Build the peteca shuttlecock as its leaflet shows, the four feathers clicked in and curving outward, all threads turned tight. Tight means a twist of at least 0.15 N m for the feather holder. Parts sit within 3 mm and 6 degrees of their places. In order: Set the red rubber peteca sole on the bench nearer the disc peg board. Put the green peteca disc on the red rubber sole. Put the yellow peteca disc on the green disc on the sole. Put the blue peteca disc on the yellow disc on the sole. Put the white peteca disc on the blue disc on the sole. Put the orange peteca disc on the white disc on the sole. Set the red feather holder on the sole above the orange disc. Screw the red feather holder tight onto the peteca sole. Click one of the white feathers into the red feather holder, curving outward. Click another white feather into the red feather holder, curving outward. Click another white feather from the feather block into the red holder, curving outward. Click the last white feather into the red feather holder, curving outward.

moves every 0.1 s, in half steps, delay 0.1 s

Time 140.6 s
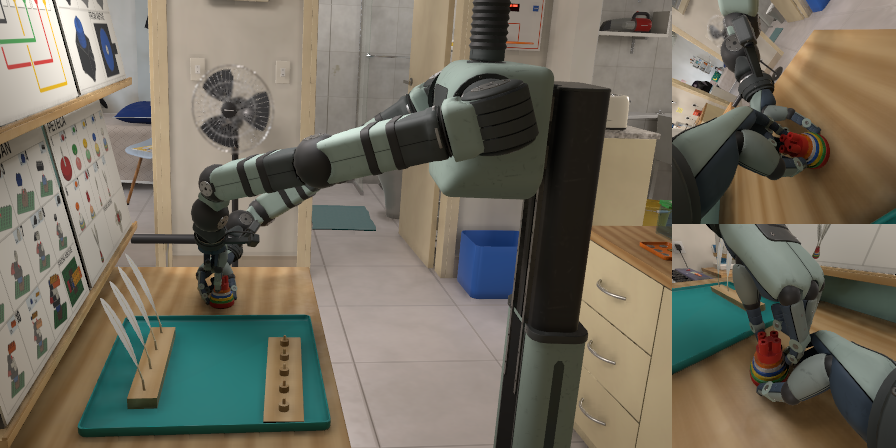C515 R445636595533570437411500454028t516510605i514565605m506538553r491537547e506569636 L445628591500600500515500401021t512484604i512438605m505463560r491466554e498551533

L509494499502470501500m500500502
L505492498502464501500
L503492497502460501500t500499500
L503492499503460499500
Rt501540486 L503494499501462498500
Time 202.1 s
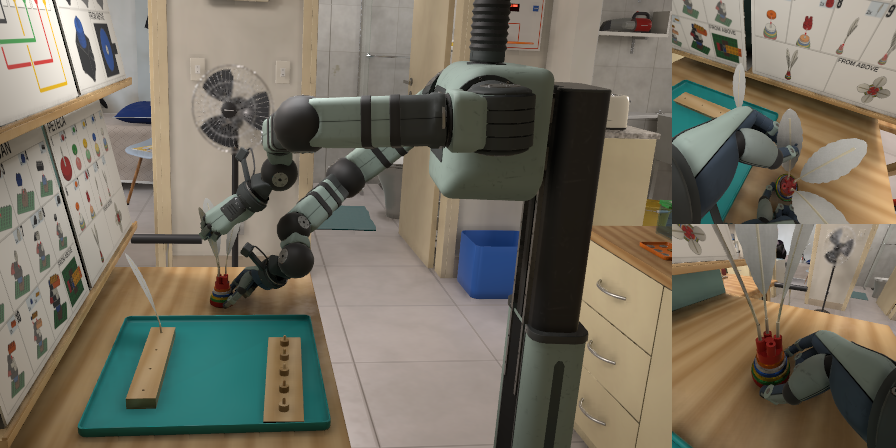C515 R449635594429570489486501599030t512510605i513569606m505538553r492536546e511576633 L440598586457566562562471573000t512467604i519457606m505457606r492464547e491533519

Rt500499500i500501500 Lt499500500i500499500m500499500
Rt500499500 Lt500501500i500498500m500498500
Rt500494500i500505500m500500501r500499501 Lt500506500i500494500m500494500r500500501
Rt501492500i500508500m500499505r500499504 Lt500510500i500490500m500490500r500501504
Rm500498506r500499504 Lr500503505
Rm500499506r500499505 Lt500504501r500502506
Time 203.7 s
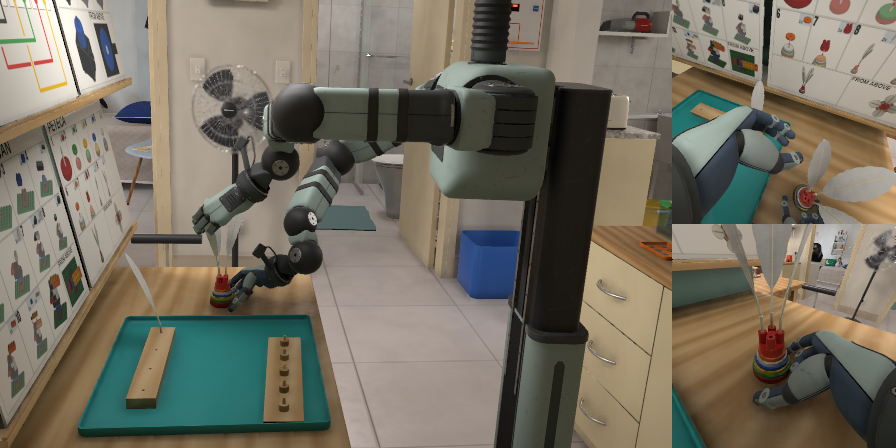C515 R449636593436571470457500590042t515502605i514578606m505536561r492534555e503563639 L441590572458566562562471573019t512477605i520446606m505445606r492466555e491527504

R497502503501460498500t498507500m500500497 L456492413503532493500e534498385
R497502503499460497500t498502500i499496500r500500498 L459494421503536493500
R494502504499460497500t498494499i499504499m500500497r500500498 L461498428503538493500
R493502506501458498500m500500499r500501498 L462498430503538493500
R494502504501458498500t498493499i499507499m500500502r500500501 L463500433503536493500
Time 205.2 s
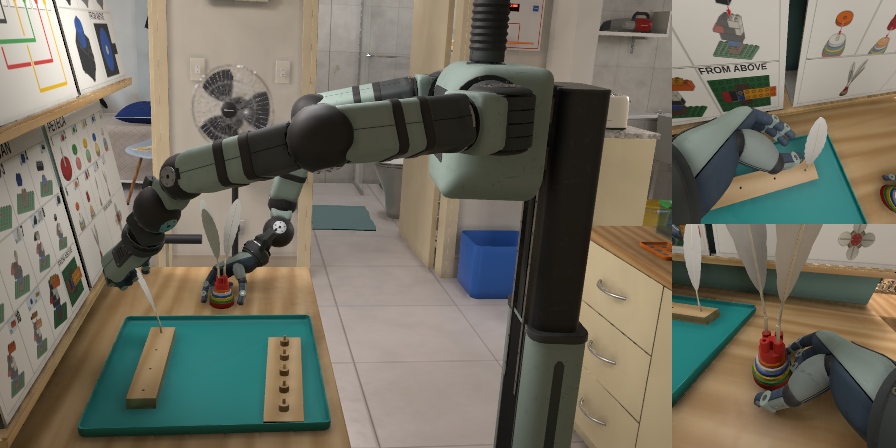C515 R447636595496571430400501506044t513501604i513578605m505536562r492534555e492542621 L419602530511565575588458523019t512477605i520446606m505445606r492466555e499532478

R500498496498462499500
R500498496500468500500 L502498501
R500498496500476500500
R501498498500486500500
hold
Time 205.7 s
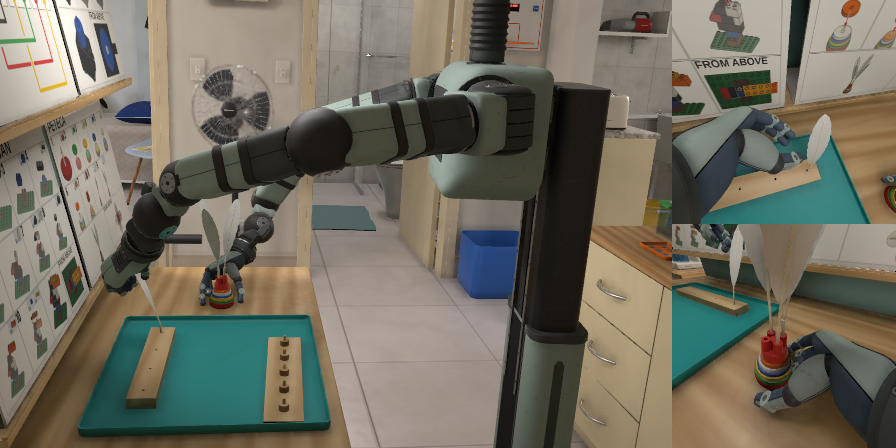C515 R446636594518571432403501475044t513501604i513578605m505536562r492534555e494550626 L419604529511565575588458523019t512477605i520446606m505445606r492466555e498533479

hold
hold
hold
Ri499499500
L504498501
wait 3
Rm500501501
hold
hold
R504496506 L501510515
R505494510497500501500t500502500i500498500 L500518530501502498500
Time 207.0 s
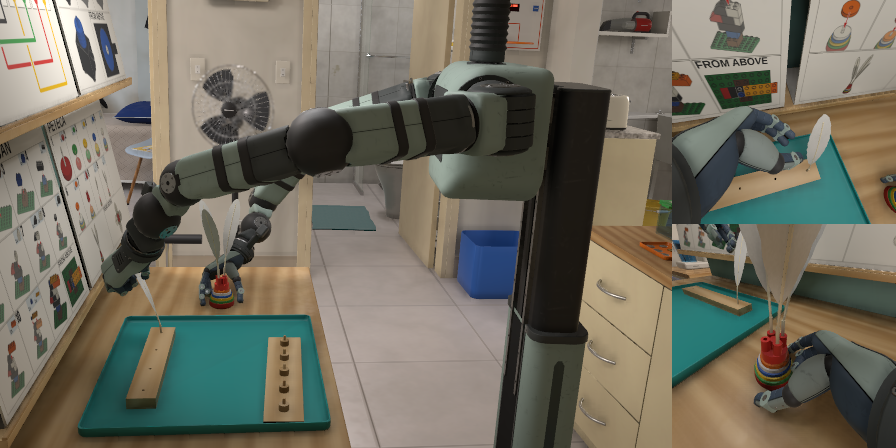C515 R446636594519571432404501473044t513501604i513578605m505537563r492534555e495551626 L419604529511565575588458524019t512477605i520446606m505445606r492466555e498533479

Rt499505500i500495500 L499518538
Rt500505500i501495500m500499500 L498510540
Rt500505500i500495500 L499504538
Rt500504500i500495500 L501502532
Rt500504500i500495500 L501500520
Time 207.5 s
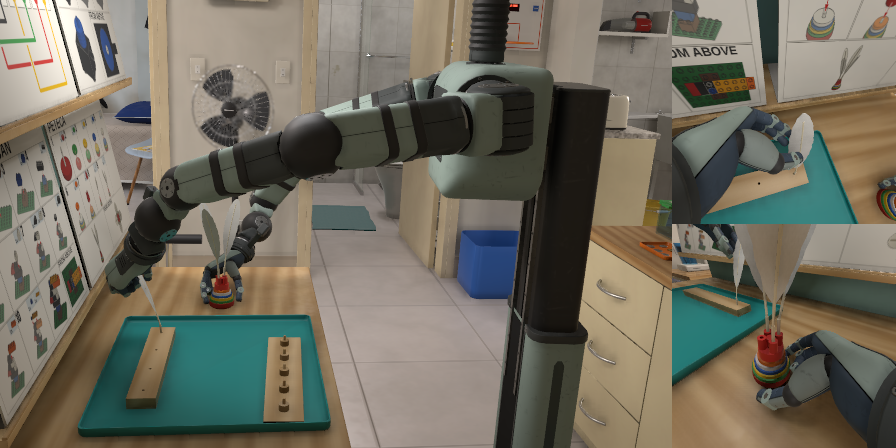C515 R446636595519570431404500473036t513506604i513572605m505537563r492534555e495551627 L418608538512565575588457523019t512477605i520446606m505445606r492466555e496536486

Rt500504500i500495500
Rt500504500i500495500
Rt500501500i500499500 L504498500t500496500i500503500m500503500
R504498501t501505500i501495500m500500499r500500499 Lt500493500i500506500m500506500
Rt501509499i501491499m500500497r500500497 Li500506500
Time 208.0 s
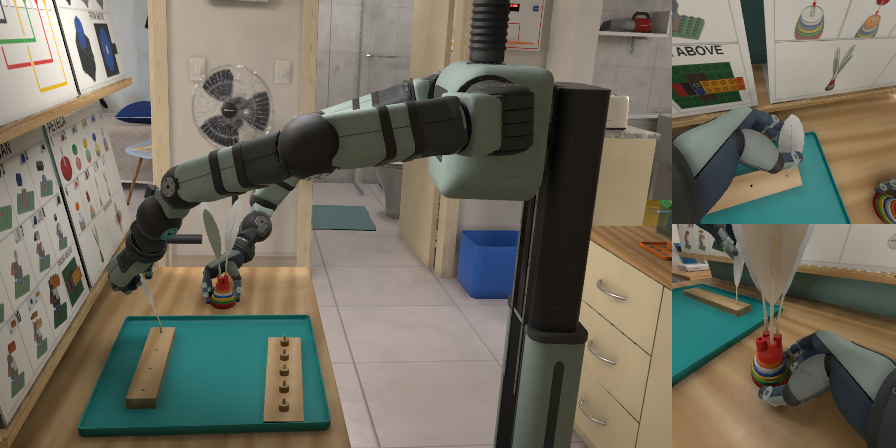C515 R446636595519570431404500473031t512509604i512568605m505536563r492534555e495551627 L418608541512565575588457523015t512475605i520447606m505447606r492466555e495536487

Rt501512499i501488499 Lt500494499i500507499m500506499
Rm500500497r500500498 Lt500494499i500507499m500506499
Rt500512499i501487498m500500497r500500498 Lt500495500i500506500m500505500
Rr500500498 Lt500496500m500505500
Rm500500497r500500498 Lt501498499i499501499m500500499
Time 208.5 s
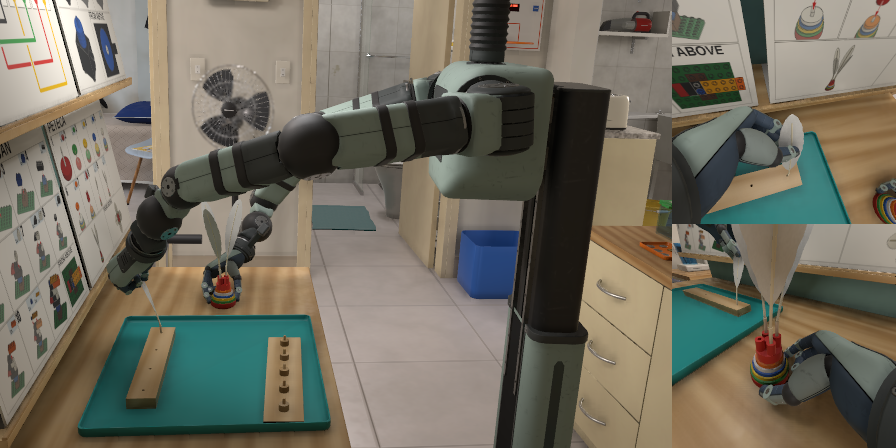C515 R446636595519570431404500473029t513510604i513567605m505536558r492534552e495551628 L418608541512565575588457523000t512467605i521456606m505455606r492466555e495536487

Rt501513499r500500498 Lt501493497i498502498m500502498r500500499
Lt501489495i498503497m500503497r500500497
Rm500500498r500500498 Li499502498m500504498
R503498499502502501500 L504496500t502488496i499505498m500506498r500500498
R504498500502508501500 L503482499i499506498r500500498
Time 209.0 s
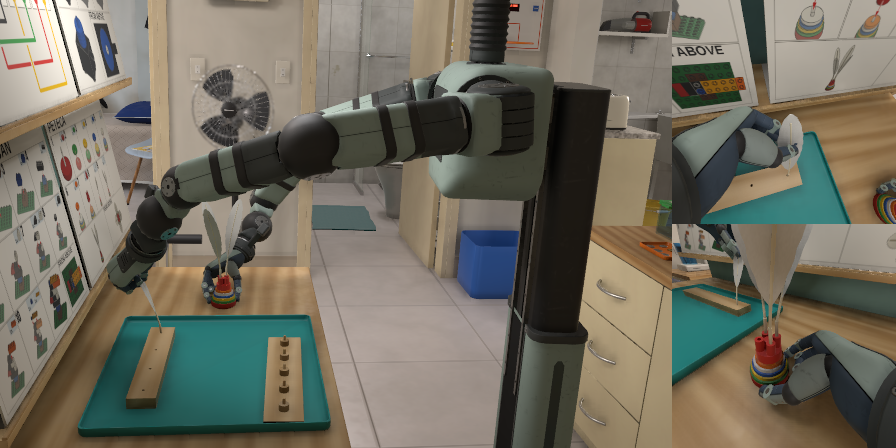C515 R446636595519570431404500473029t513510605i513566605m505536555r492534549e495551628 L418608541512565575588457523000t512466604i519456605m505455605r492466552e495536487

R506498500500518500500m500501498r500501499 L501466498r500500498
R506498502500528500500 L506454500t501489496r500500498
R507498503499536502500 L518450504e507480481
R508498501499538502500 L534444513499494502500r500500498
R510498502500538500500t500513499r500501499 L547444524499488502500
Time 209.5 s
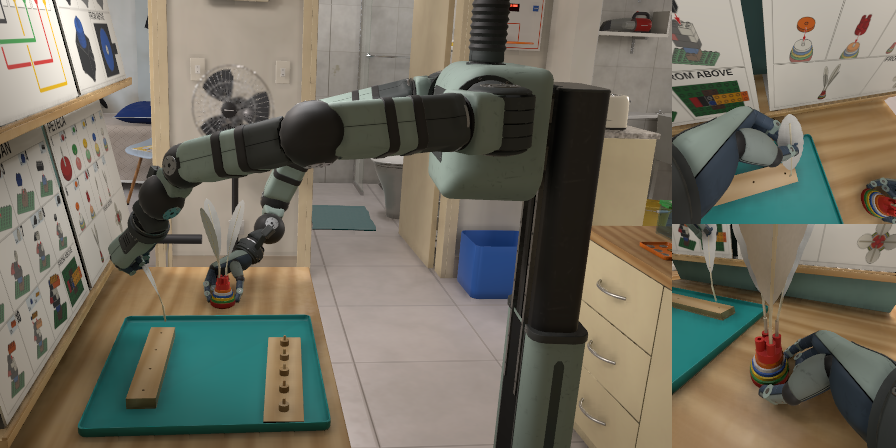C515 R447636596503570429400500496029t513510605i513566605m505537553r492535548e493545624 L420599541512565575587457523000t512466604i520457605m506456605r492466550e496531484

R508498501500540500500 L546456543499476504500
R508498501500540500500 L540478560498468506500i499505498r500499499
R508500501500540500500 L532492569498464506500
R507500503500540500500 L527496570496462505500
R508500501499540502500 L528498568496460505500r500499499
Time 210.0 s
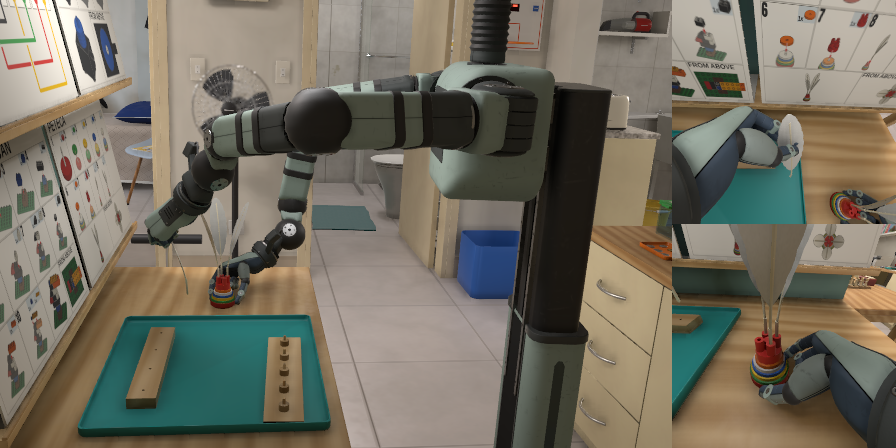C515 R448636595478570432405500531029t513510605i513566605m505537553r492536547e491538621 L429591554490566574580461546000t512466604i520457605m506456605r492465548e497527480

R509500499501540503500 L528498568498460506500
R509502499502540501500 L528498568498462506500e472514588
R510502497500540500500 L527498565498464506500
R508502496500540500500 L525500558498470506500
R508504495500540500500 L525500552499478504500
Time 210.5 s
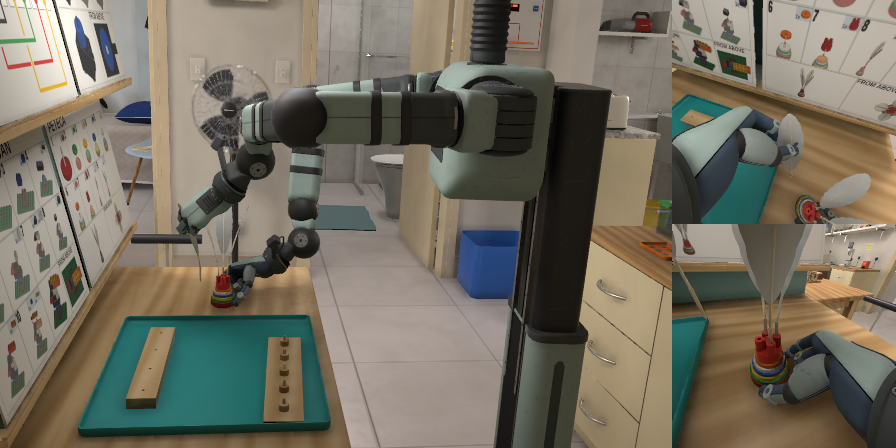C515 R449636595453570446424500565029t513510605i513566605m505537553r492536547e492538630 L435591573461567563561467572000t512466604i520457605m506456605r492464547e491528505

R508504495500540500500 L526500544499484502500
R509504493501540498500 L528500538499490502500
R507504492501540498500 L529502532e500496545
R507504494502540501500 L526502527e501488537
R507504494502542501500 L518500515e502490522
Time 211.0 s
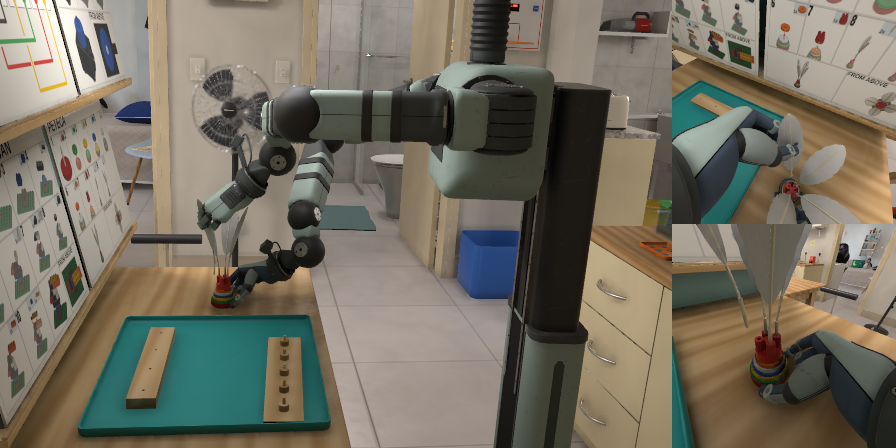C515 R450635594439570463448500586029t513510605i513566605m505537553r492536547e499553640 L441591582455566560555468577000t512466604i520457605m506456605r492464547e490529517

R507504492500542500500
R507504492501540498500
R507506492501536498500
R507506494500530500500
R506506496502522501500
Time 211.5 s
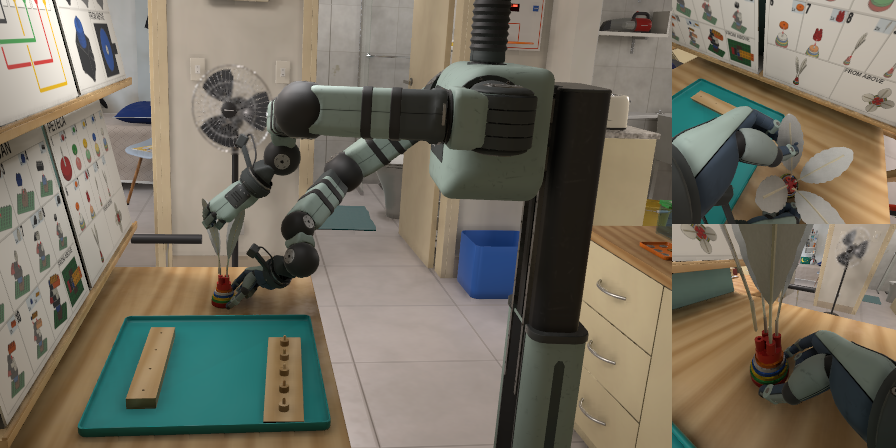C515 R450635594430570487482500598029t513510605i513566605m505537553r492536547e511576635 L442591584455566560556468577000t512466604i520457605m506456605r492464547e491527520

R505506498502512501500
hold
R503504499
R503504499501500498500
Rt498513498i501489499
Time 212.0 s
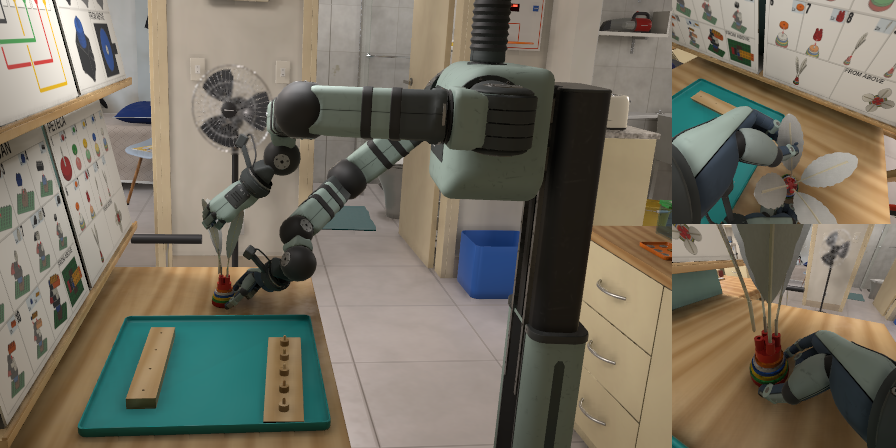C515 R450635594429570492488499599029t514511605i513566605m505537553r492536547e512577633 L442591584455566560556468577000t512466604i520457605m506456605r492464547e491527520

hold
hold
Lt502489496i499504498m499506496
hold
hold
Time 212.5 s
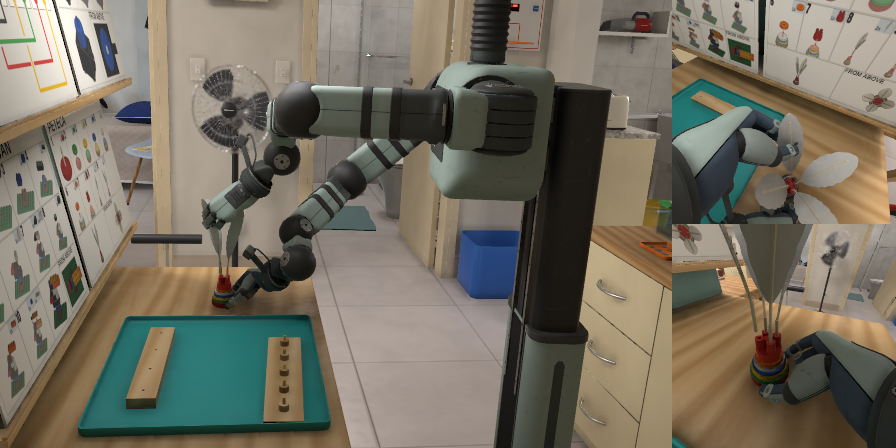C515 R450635594429570492488499599028t513511605i513567605m505537553r492536547e512577633 L442591584455566560556468577000t513466604i521457605m506456605r492464547e491527520

hold
hold
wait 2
L504504506493498502500
L506506513490496505500e505494544
L506506513492498504500e504492536
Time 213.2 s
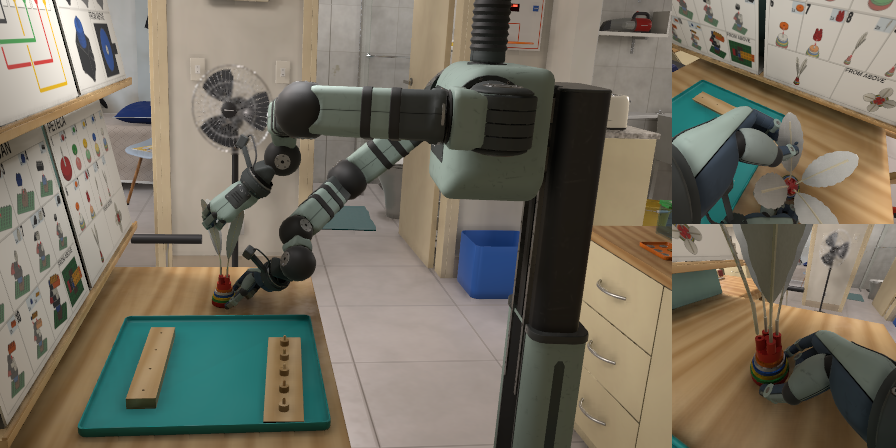C515 R450635594429570492488499599028t513512605i513567605m505537553r492536547e512577633 L442592584454568557555471578000t513466604i521457605m506456604r492464547e491528522

L502506505e501494515
L501508498e500498504
L501508496
Lm499505498
hold
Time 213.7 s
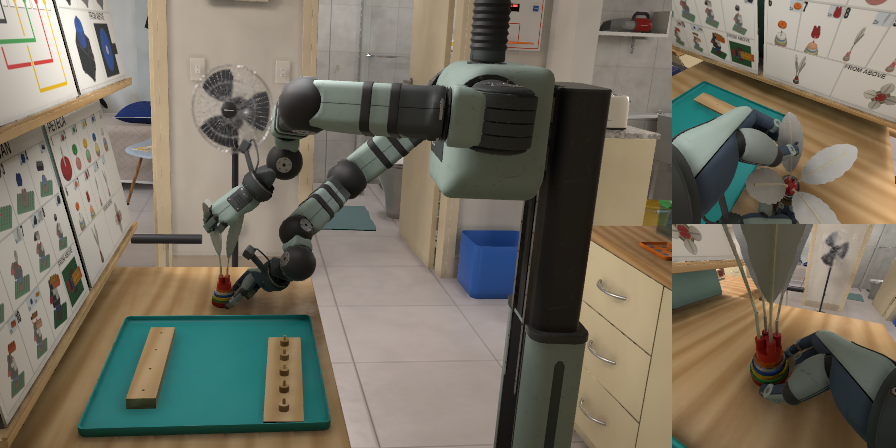C515 R450635594429570492488499599028t513511604i513567605m505537553r492536547e512577632 L442594585453568556555473579000t513466604i521457605m506456605r492464547e492526527

hold
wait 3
L503488499
L503480499e500478504
L503482499e501482503
hold
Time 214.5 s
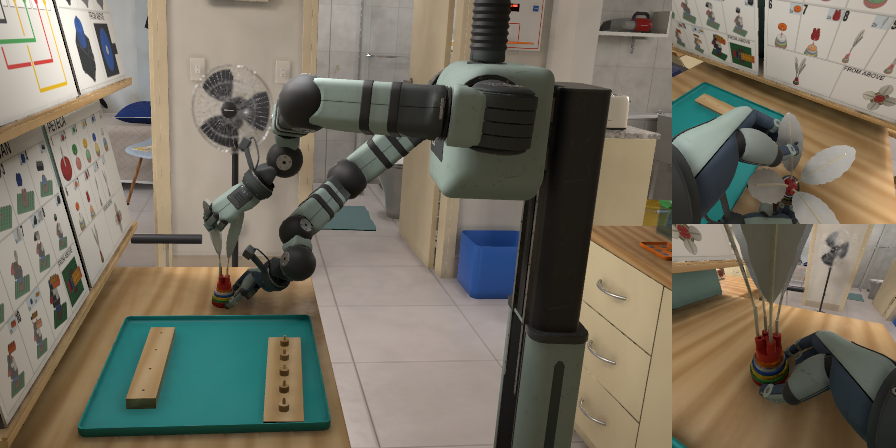C515 R450635594429570492488499599028t513511604i513567605m505537553r492536547e512577632 L442592585453568556555473579000t513466604i521457605m505456605r492464547e492523527

hold
hold
hold
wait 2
L503502499499500497500
L502504501497502497500e504488508
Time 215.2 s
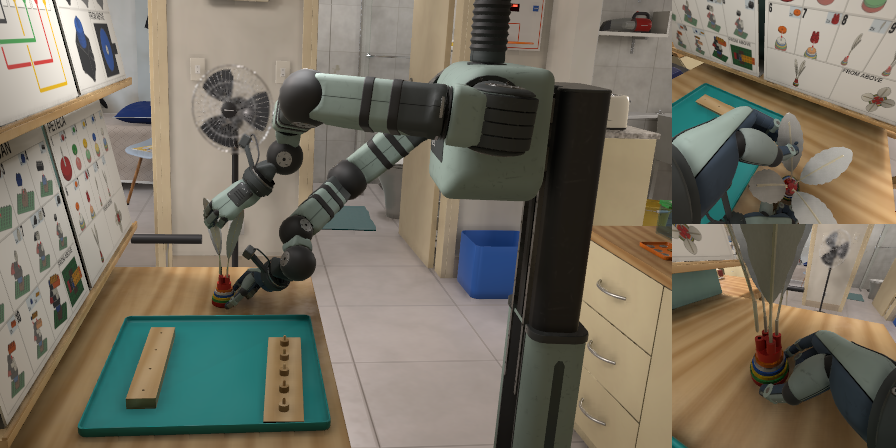C515 R450635594429570492488499599028t513511604i513567605m505537553r492536547e512577633 L443592585454569556555473579000t513466604i521457605m505456605r492464547e492524527

L502506501e503488510
L503506499e502492507
L503508499
L501506498
hold
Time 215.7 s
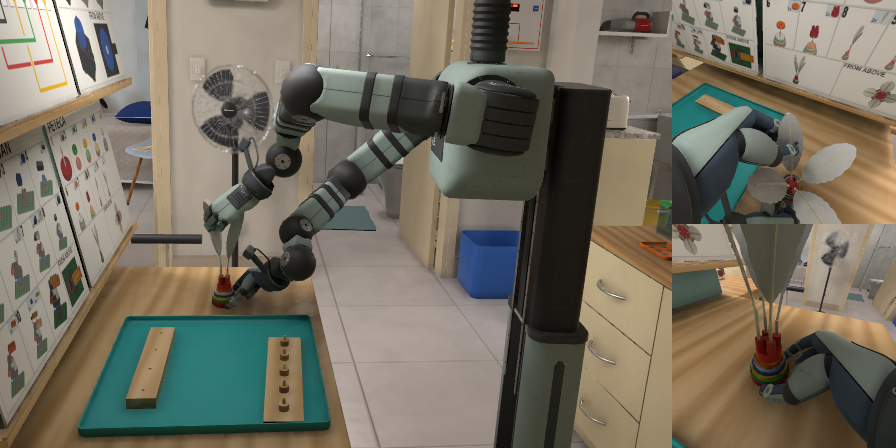C515 R450635594429570492488499599028t513511604i513567605m505537553r492536547e512577632 L442594586455570555555474579000t513466604i521457605m505456605r492464547e492522528

L503500499
hold
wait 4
L503506499t501484494i497507498m499507497
L503514499498500499500t501483493i497508497m499508496
L503516499
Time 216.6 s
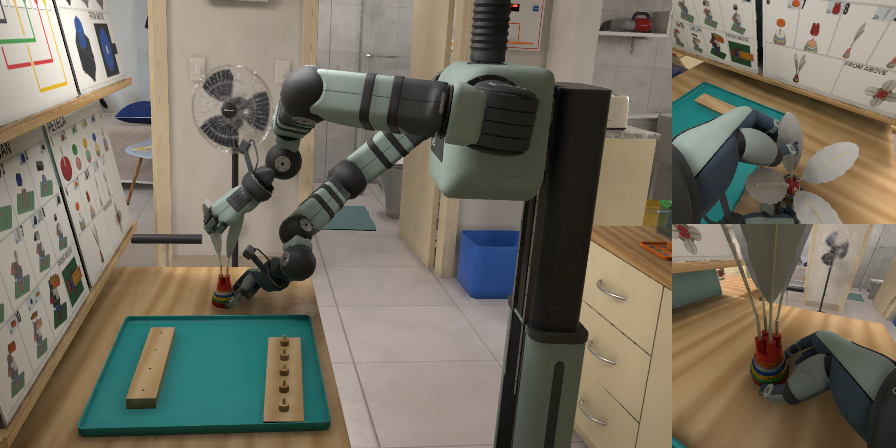C515 R450635594429570492488499599028t513512604i513567605m505537553r492536547e512577632 L442595585455570555555473579000t513465604i520456606m505456605r492464547e492522529

L503514499i498509496
L503514497
L505516498501500498500
L504520500i497508497
Rt498510498i501487498 L504524501
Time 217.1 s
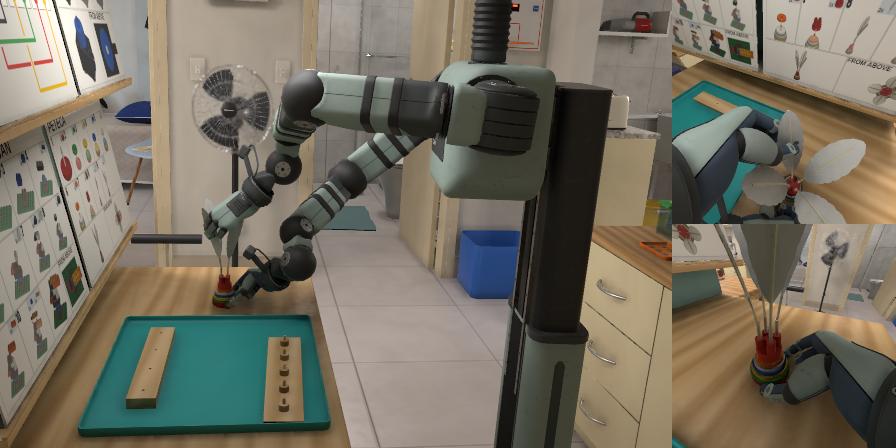C515 R450635594429570492488499599027t513512604i513566605m505537553r492536547e512577632 L442597585454570555555473579000t514465604i521457606m504456605r492464547e492524529

hold
L503508499
Lt498484493i497509496
hold
hold
L503496499
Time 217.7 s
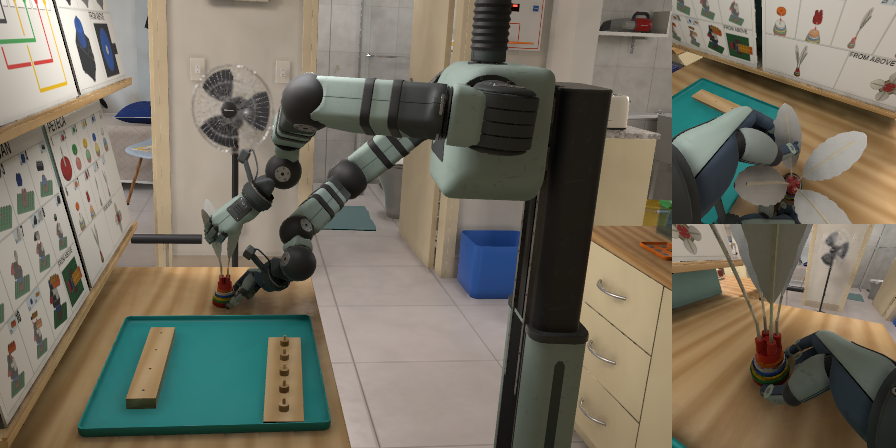C515 R450635594429570492488499599027t512512604i513566605m505537553r492536547e512577632 L443599585455570555555473579000t514465604i520456606m504456605r492464547e492525529

L503488499
L503488499
L501490498
Rt500512499i501489499
hold
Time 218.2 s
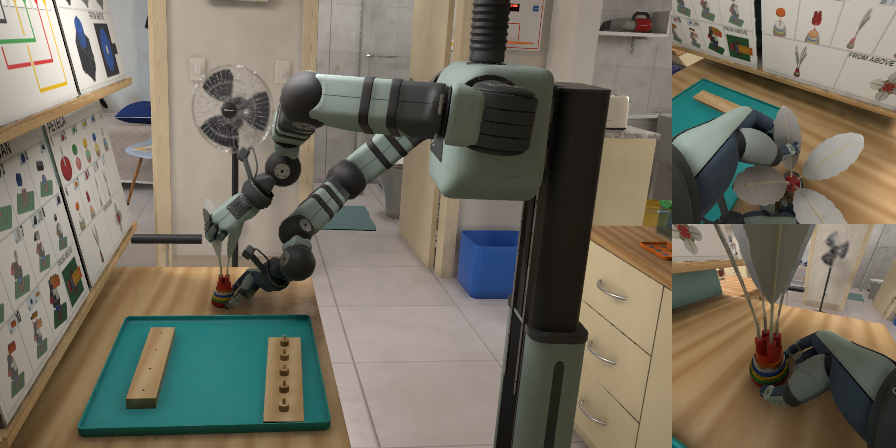C515 R450635594429570492488499599028t512511604i513566605m505537553r492536547e512577632 L443598586455571555555473579000t512465604i520456606m504456605r492464547e492524529

R503498499500500500500
hold
hold
hold
R503498499500500500500
hold
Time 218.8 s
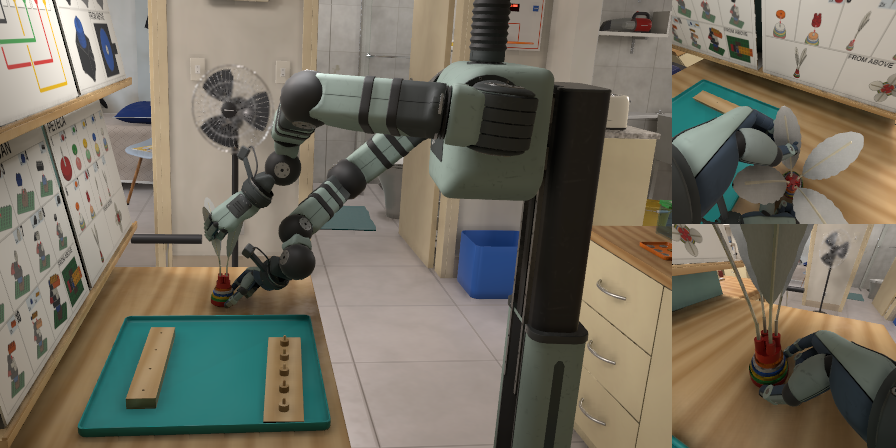C515 R450634594429570492488499599029t513510604i514566606m505537553r492536547e512577633 L442598586455570555555473579000t512465604i520456606m504456605r492464547e492524529

hold
hold
Rt500512499i500489498 Lt499485494
Rt500506500i500495500 L503504499t499493497i499504498m500504498
Rt500500499i501500500 L503508499498500499500t501500500i500499500m500500501
Rt500499500i500501500 Lt500501500m500499500
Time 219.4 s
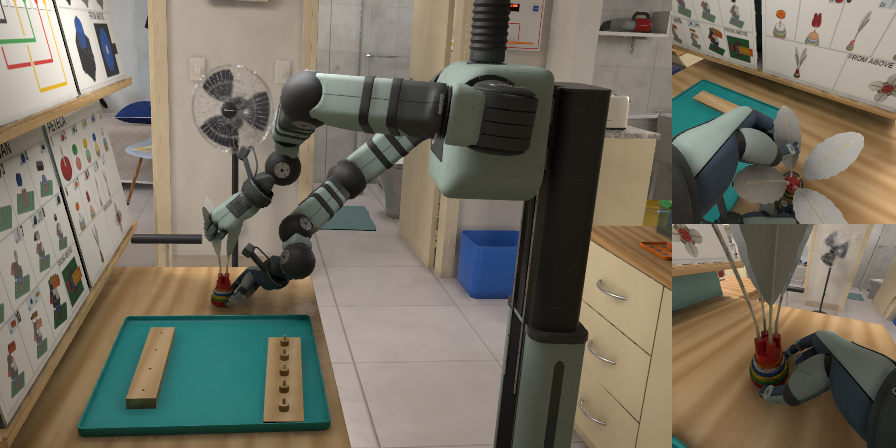C515 R450634594429570492488500599029t512510604i513566606m505537553r492536547e512577633 L442598585455570555555473579000t512465604i520456605m504456605r492464547e492524529

hold
Rt501499500i500501500 Lt499500500i500499500m500499500
Rt501499500 Lt499501500i500498500m500498500
Rt501495500i501506500m500500501r500500501 Lt499505500i500494500m500495500r500500501
Rt500493500i500508500m500499505r500499504 Lt500510500i500491500m500492500r500501504
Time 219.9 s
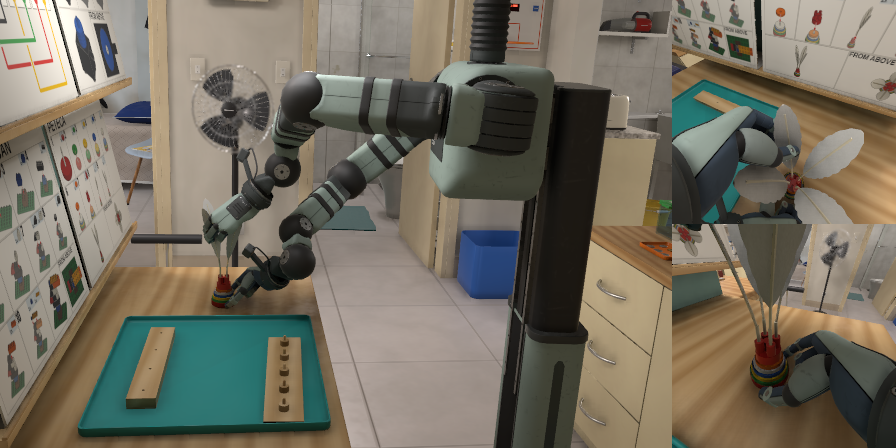C515 R450634594429570492488500599032t512508604i513569606m505537553r492536547e512577633 L442599585455571554555474579001t513467605i520454606m504454606r492464547e492525530

Rt500493500i499508499m500498506r500499504 Lt500508500m501493500r500501504
Rm500499506r500499505 Lt500504500r500501505
Ri499502500m500500505r500499504 Lt500501500r500501504
Rr500499504 Lr500501504
hold
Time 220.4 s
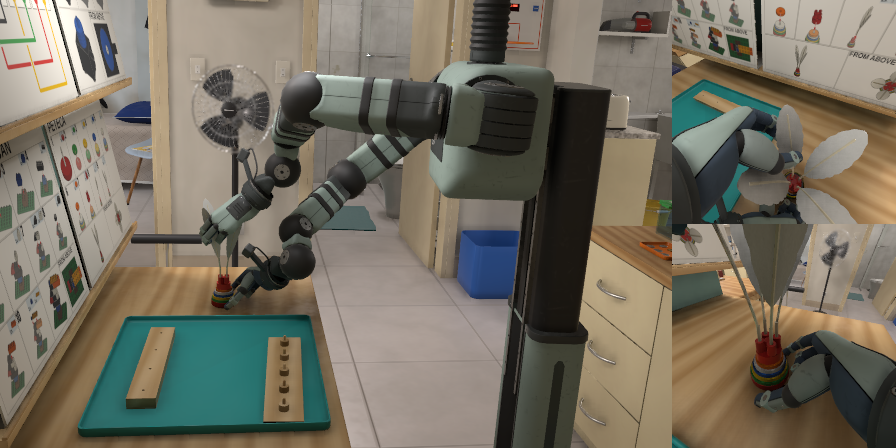C515 R450634594429570492488500599044t512500604i513578605m505536560r492535553e512577633 L443599585455571554555474579018t512476605i520445606m505446606r492466553e492525530

R504498500 L503496497
R523496502501500498500 L509484486
R543492505 L516470474
R556484510 L521462465e497466469
R558476515 L522458463e500452470
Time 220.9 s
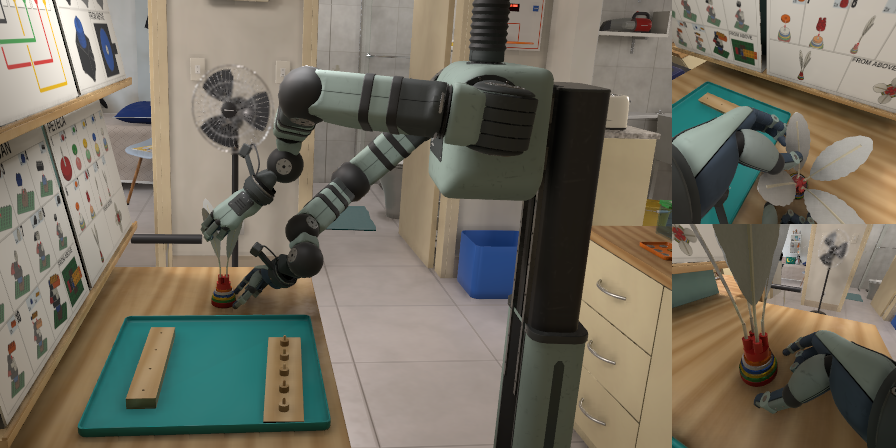C515 R457633595429570492488499599045t512500604i512578605m505536562r492534555e516580637 L445594581455571554555474579018t512476605i520445606m505446606r492466555e492520525

R560468527 L523458462e505442476
R563464536500500500500 L524458460e508440473
R563462543 L525460456e512436473
R563462543 L526462448e516432468
R555466535 L527464438e519432460
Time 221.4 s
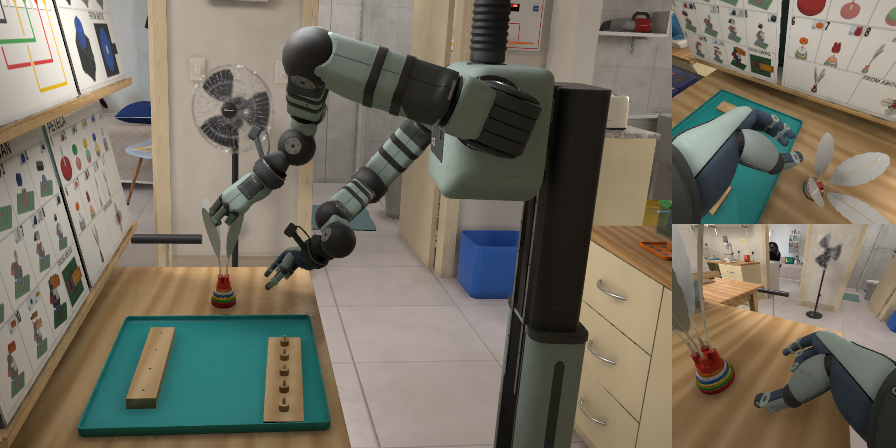C515 R471625603429570492488500599045t512500604i512578605m505536562r492534555e525583648 L450584572455571555555474579018t512476605i520445606m505446606r492466555e493507520

R543472527e520488537 L530466432e517448449
R525484514e504488523 L524472441e515466448
L519480456
L509490476
hold
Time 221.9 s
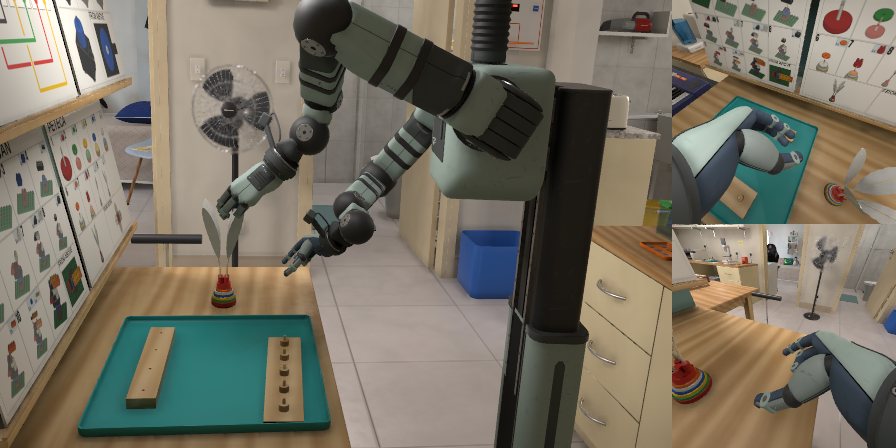C515 R479620608429570492488499599045t512500604i512578605m505536562r492534555e531581657 L456577558455571555555473579018t512476605i520445606m505446606r492466555e498495509

L502498501
hold
hold
hold
hold
R501500496
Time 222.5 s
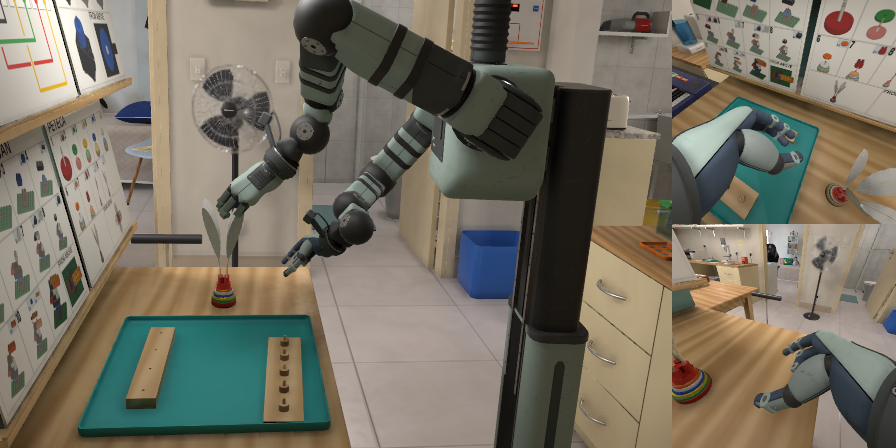C515 R479620608429570492488499599045t512500604i512578605m505536562r492534555e530581657 L456577558455571555555474579018t512476605i520445606m505446606r492466555e498495508

hold
hold
hold
hold
hold
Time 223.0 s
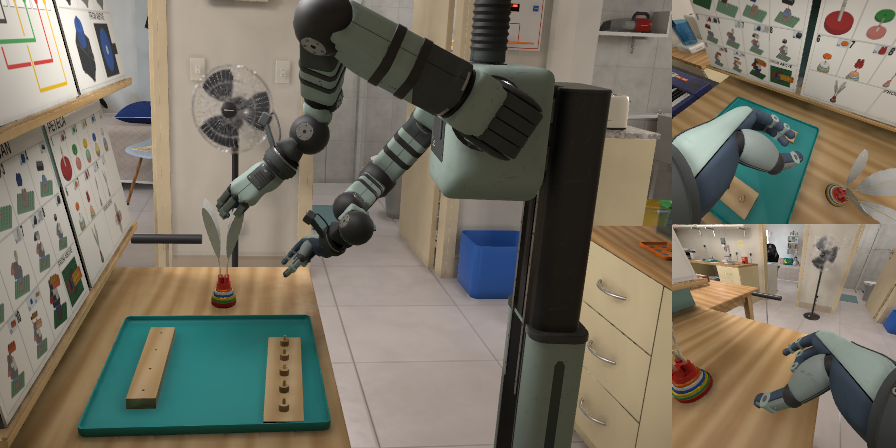C515 R479620608429570492488499599045t512500604i512578605m505536562r492534555e530581656 L456577558455571555555474579018t512476605i520445606m505446606r492466555e498495508

hold
hold
hold
hold
hold
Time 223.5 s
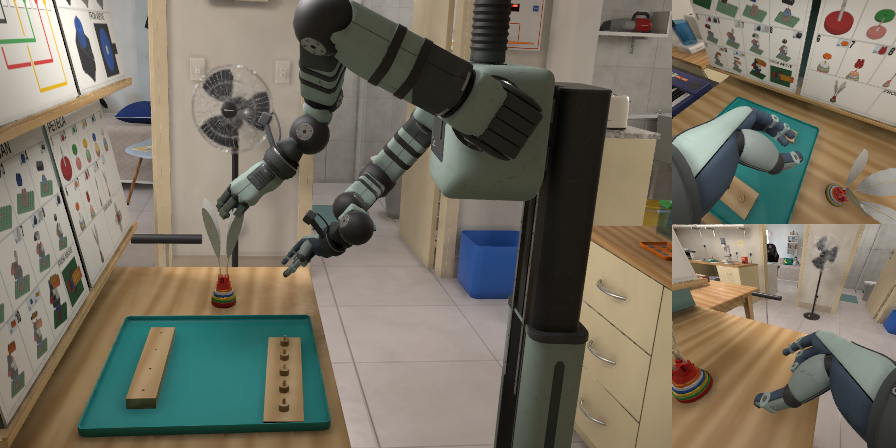C515 R479620608429570492488499599045t512500604i512578605m505536562r492534555e530581656 L456577558455571555555474579018t512476605i520445606m505446606r492466555e498495508

done
